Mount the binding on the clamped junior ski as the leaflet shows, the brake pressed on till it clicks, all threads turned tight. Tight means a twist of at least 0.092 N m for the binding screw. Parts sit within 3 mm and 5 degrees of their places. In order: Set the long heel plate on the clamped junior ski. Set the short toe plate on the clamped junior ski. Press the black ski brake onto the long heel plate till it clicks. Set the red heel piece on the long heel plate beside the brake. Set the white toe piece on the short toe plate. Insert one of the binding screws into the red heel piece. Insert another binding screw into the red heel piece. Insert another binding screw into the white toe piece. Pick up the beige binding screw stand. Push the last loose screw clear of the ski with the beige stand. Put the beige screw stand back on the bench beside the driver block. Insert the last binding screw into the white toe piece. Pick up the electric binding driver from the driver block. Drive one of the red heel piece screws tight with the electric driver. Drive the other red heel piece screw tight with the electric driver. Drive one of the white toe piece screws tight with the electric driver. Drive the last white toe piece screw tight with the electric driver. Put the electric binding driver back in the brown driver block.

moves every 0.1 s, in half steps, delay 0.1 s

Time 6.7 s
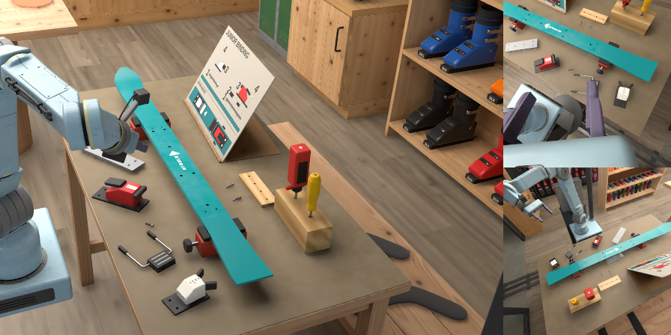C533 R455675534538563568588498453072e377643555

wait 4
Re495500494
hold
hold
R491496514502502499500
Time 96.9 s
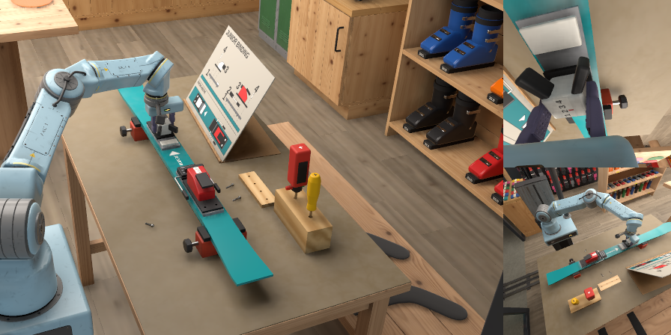C533 R443744668496600506411499455041e396682601

hold
R499506498500500503500
hold
R497506500
hold
R496506501
R494506502
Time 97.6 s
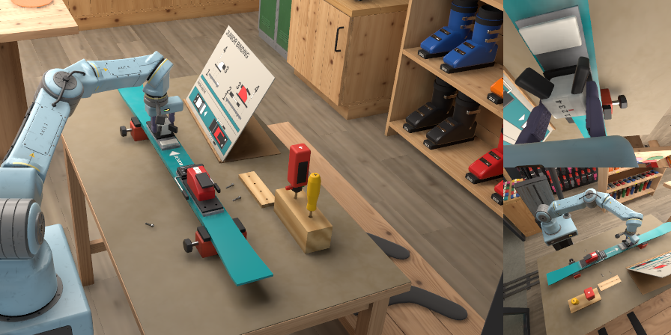C533 R443745668497600506411499455041e395682601

R494508502
R494506505
R492506506
R492506506
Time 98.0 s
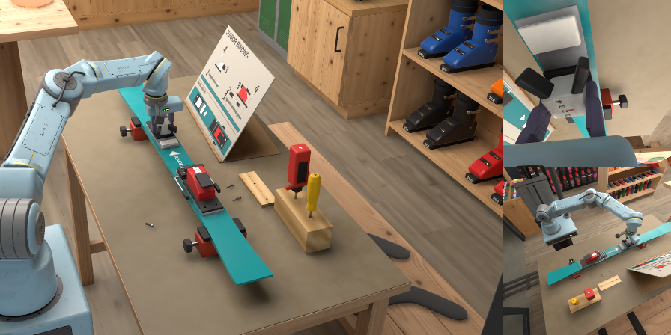C533 R443745668497600505410500456041e395682601

R492506506
hold
R493506510
R491506512
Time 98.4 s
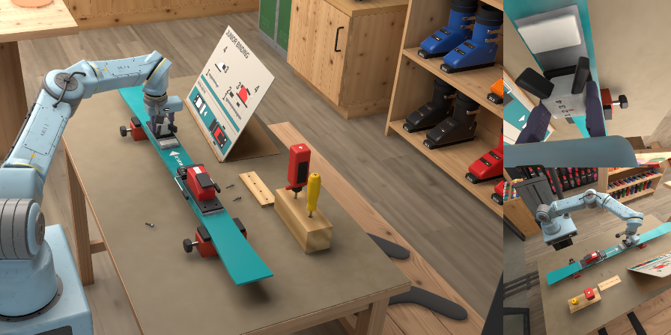C533 R443745668497600504410499456041e396683601

R492506513
R500500503500500500500
hold
hold
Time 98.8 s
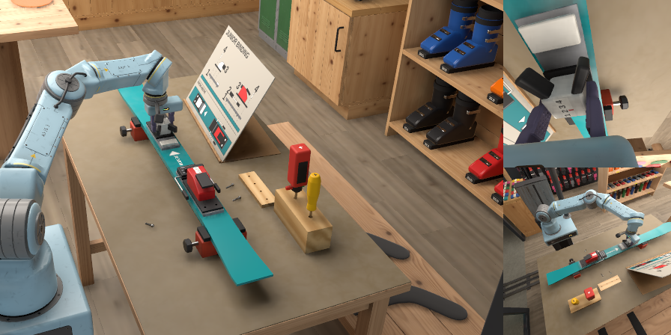C533 R443745668498600503410499457041e396683601

R498500501
hold
R500500500500500500500
hold
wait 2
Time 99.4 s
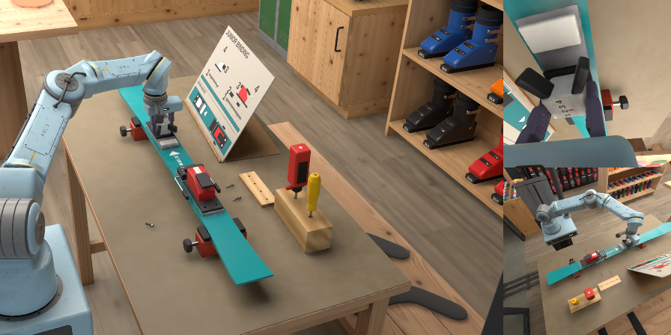C533 R443745668498600503410499456041e396683601

R500500500500500500510
hold
hold
hold
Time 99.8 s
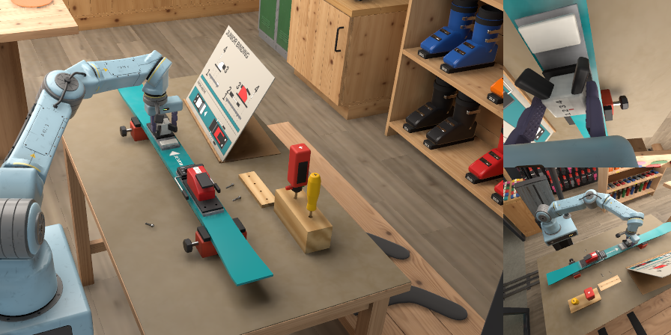C533 R443745668498600503410499456051e396683601

R500500500500500500507
R497500500501500502500
R496494498
R496478498
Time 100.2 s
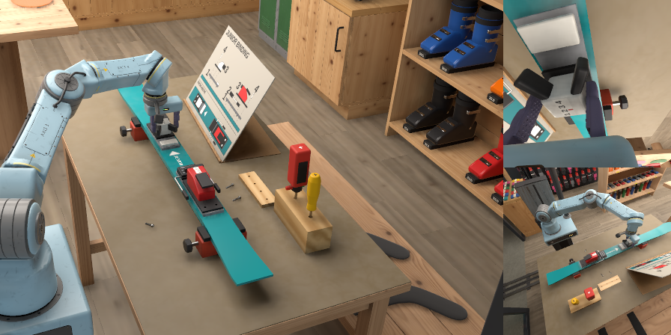C533 R442744668497600504410499456058e395682601

R499456498
R502432499
R503416490500498500492
R503410468500494500500
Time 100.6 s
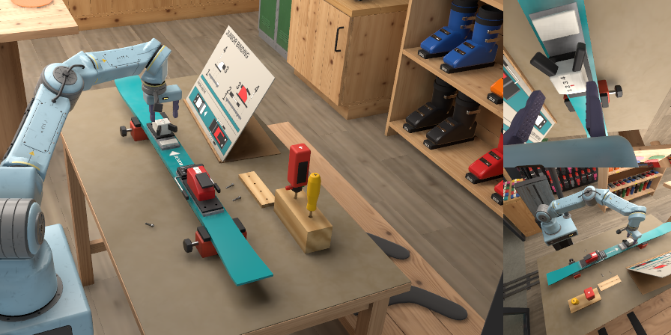C533 R442731667497600504410499456058e396675599

R504422445500490500477
R506452421499488498500
R506484408499484498485e444448475
R509498398499482498500e445454474
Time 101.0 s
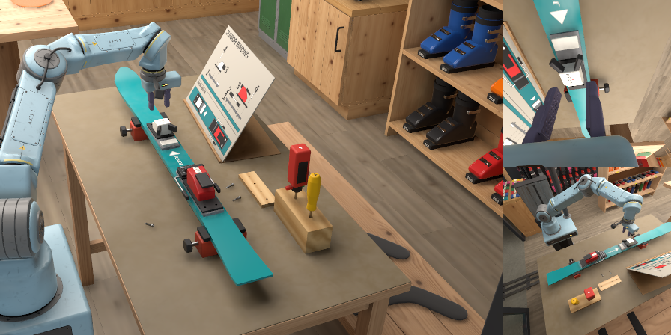C533 R443720652497600504415500448029e386662594

R511500387499480498492
R508502384497480500500
R508502384497480500500
R511502384498480497500
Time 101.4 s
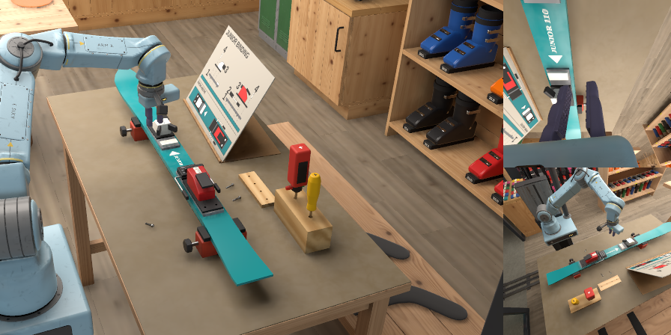C533 R445720627497600503423500436021e376654588

R511502382498480497500
R511502382499480498500
R511502382499480498500
R511504384498480497500
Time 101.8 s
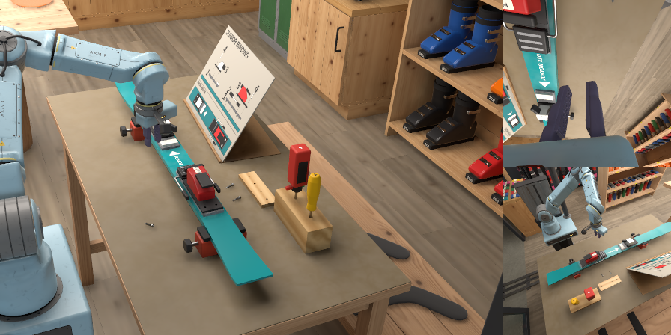C533 R448720599499600502435501424021e371649584

R511512387498480497500
R509536406499484498500
R507564430497488500500
R504588462
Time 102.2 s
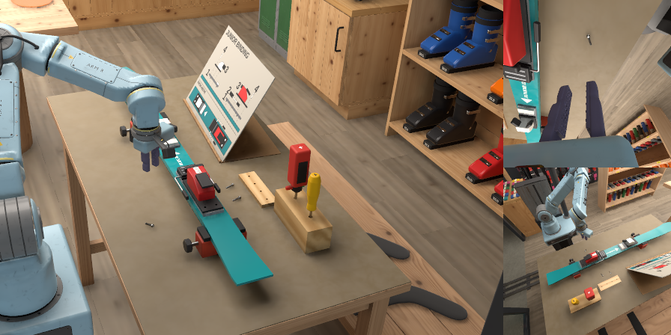C533 R450730580499600501443500418021e373650585

R502598486
R500594497
R500586500
R501566502
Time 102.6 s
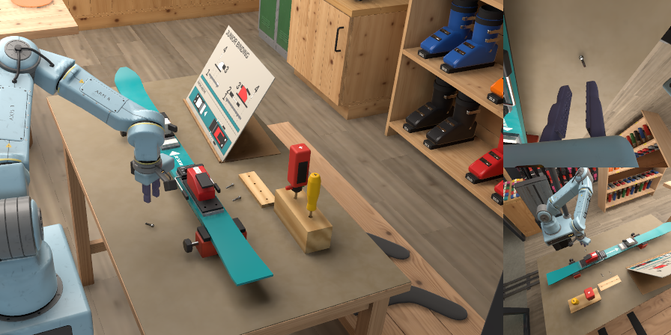C533 R450750580499600500444500417021e377661592

R498546501e506536518
R500522500502500499500
R500508500
hold
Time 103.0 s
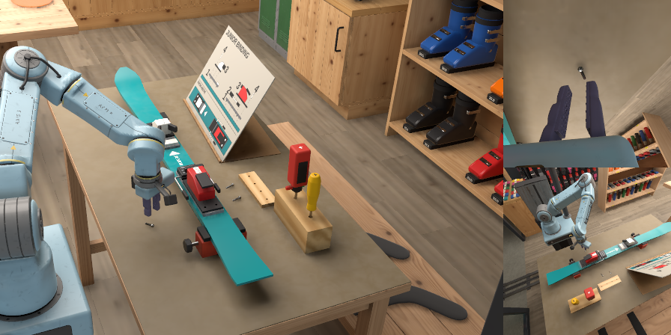C533 R450754580500600501443501418021e379666595

hold
R501512502
R502526503
R502536503
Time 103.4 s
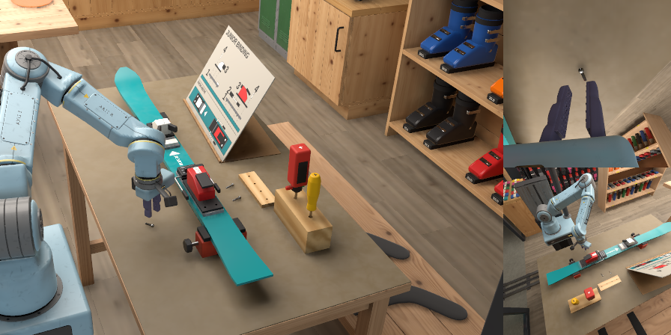C533 R450757580500600501443500418021e379668596

R502536503498498501500
R501534502
R501528502499500498500
R500518500
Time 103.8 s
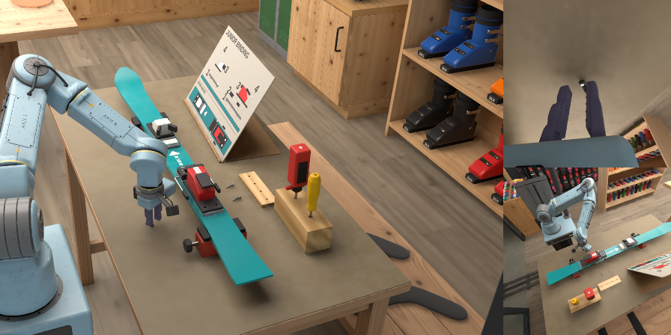C533 R450764580500600499444499417021e381673598

R498510501
R500508500
R500508500
R500506500
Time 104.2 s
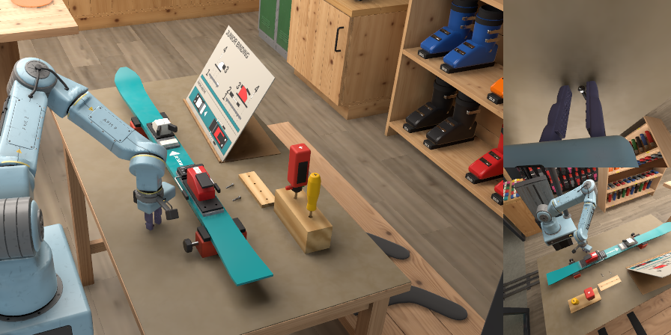C533 R450766580500600500444500417021e381675598

R500506500
R500506500
R500506500
hold
R500508500
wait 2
R500502500
R502498499
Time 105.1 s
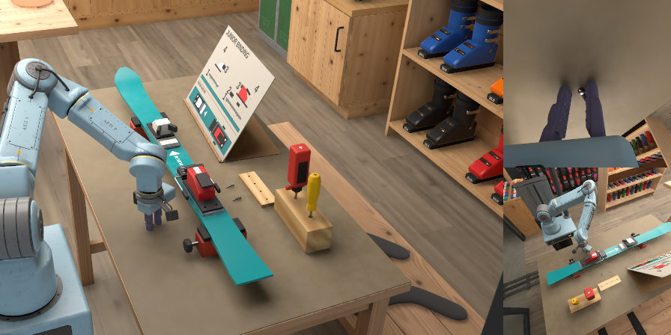C533 R450766580500600499444500417021e381675598

hold
R501498502
R501500502500500500479
hold
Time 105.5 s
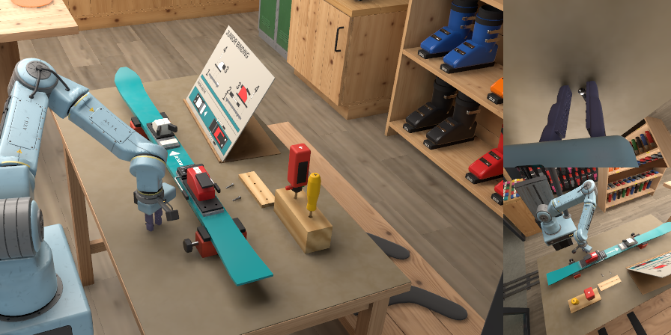C533 R450766581500600500444500417021e382675598

R500502500
hold
hold
hold
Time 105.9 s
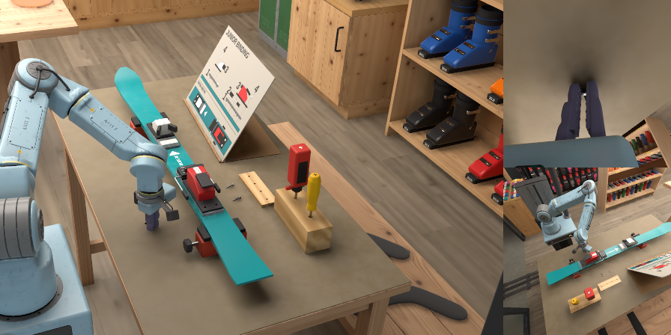C533 R450766581500600499444500417008e382675599

hold
hold
R500482500
R496466498500502500500
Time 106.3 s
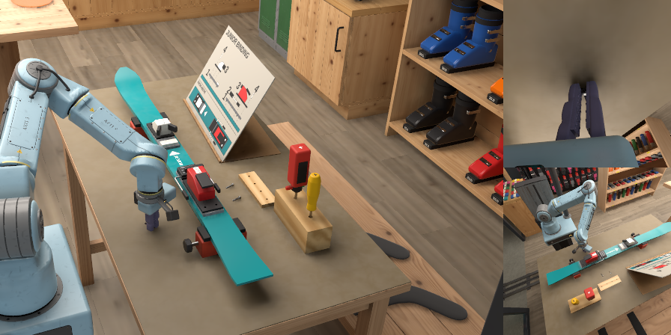C533 R451765581500600499444500417008e381674598

R481464494501514502500
R466472491501524502500
R463482490500526500500e462482486
R468494491499520498500
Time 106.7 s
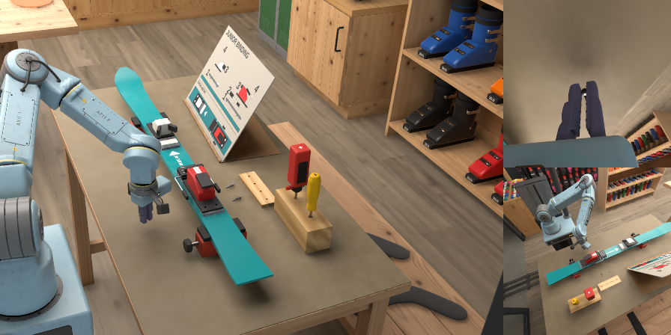C533 R444758579500600500431500427008e375667595

R482500496498512501500
hold
R500500500
hold
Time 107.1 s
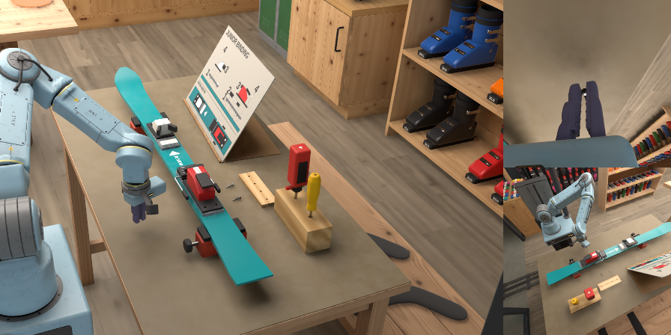C533 R442759578499600500429499430008e373667594

R500502500
R500510500
R500520500
R500524500
R500524500
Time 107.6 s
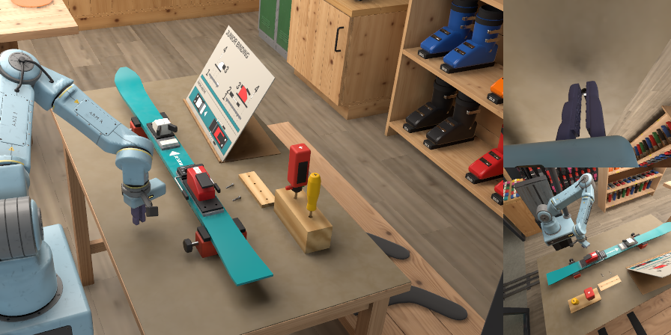C533 R442762578499600500429499430008e374670595

R500518500
R500512500
R500508500
R500506500
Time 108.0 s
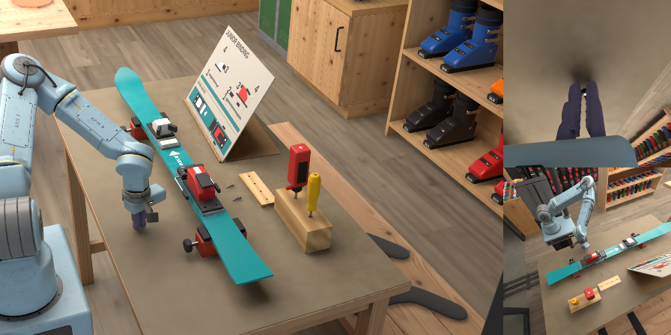C533 R442765578499600500429499430008e375672596

R500506500
hold
R500504500
R500502500500500500513
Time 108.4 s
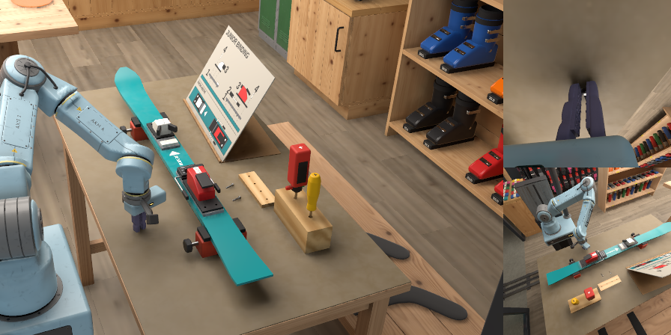C533 R442766578499600500429499430008e375672597

R500502500
hold
hold
R500498500
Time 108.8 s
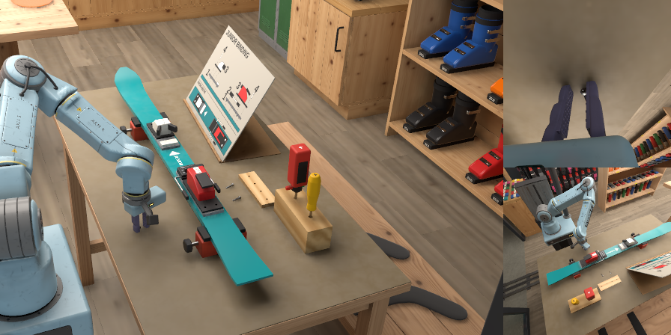C533 R442766578499600500429499430021e375673597

R498486497
R494474495504500502500
R494474495516498515500
R496478498527496530500
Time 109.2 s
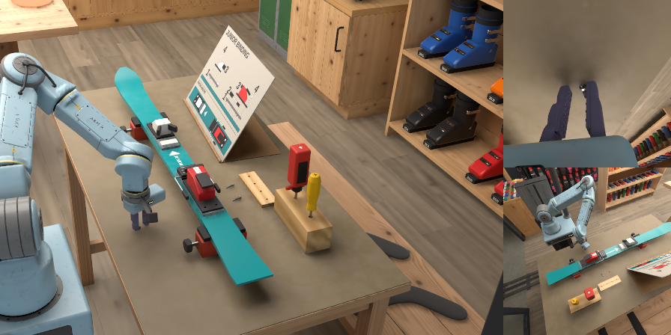C533 R441763578497600502429500429021e378667595

R499482498534496535500
R497484500536496535500
R500486500529496528500
R501490502520498520500
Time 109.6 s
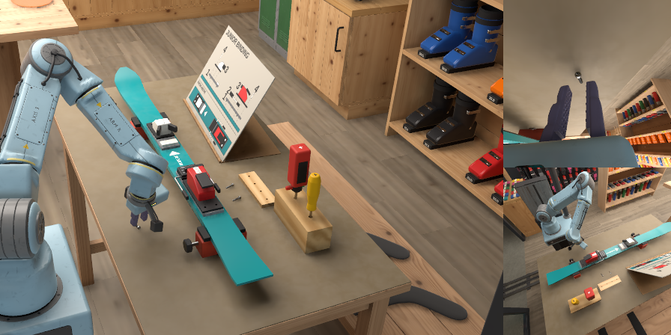C533 R441759577473593525431500427021e401657591

R498494501511500512500
R500498500504500505500
R500500500
hold
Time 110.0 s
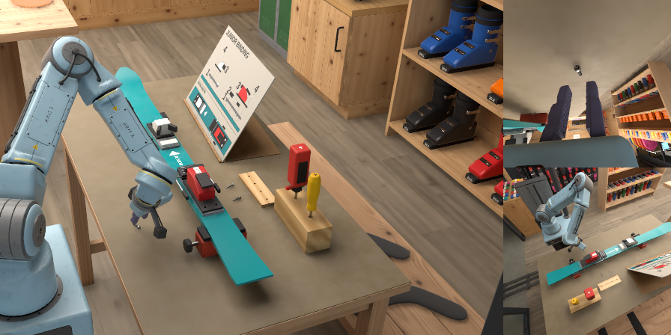C533 R441758577467589531432500427021e405656590

R500502500
R500510503500506500500
R501518504500510500500
R501522504500510500500
